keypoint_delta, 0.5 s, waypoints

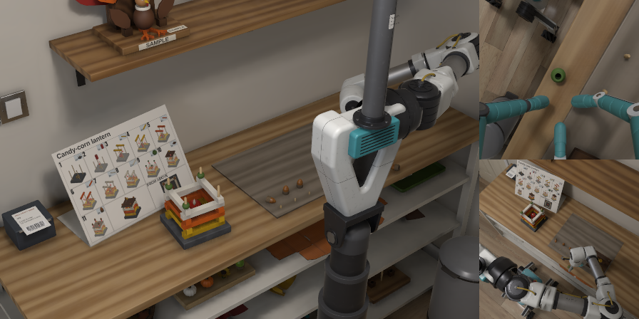R 338 1426 1949, 0 100 0, -57 0 82, 32, tips 0 -21 200, 19 13 200, -20 13 200. Base. Camera 1482, 0 57 82, 100 0 0

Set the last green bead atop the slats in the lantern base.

R485515467496500502503501496t500500499i499498500m501498500 B500499500
